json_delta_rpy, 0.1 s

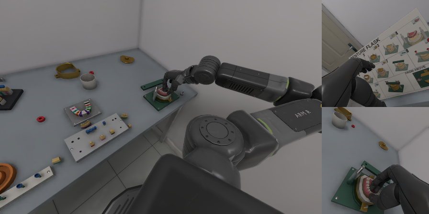R 279 -498 826, 8 -2 -100, 93 -36 8, 5, tips 15 33 124, 23 53 126, 7 55 125, -10 43 56, -22 42 51. L 396 362 970, 34 0 -94, -94 0 -34, 96, tips 15 12 123, 21 -106 124, 4 -106 125, -13 -107 122, -28 -104 102. Base. Head -60 43. Camera 151 -72 1202, 19 -63 -75, -84 -50 21

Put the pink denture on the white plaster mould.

{"right": {"position": {"x": -0.1, "y": 0.1, "z": -1.7}, "rotation": {"roll": -0.2, "pitch": -0.2, "yaw": 0.3}, "grip": 0.00}}
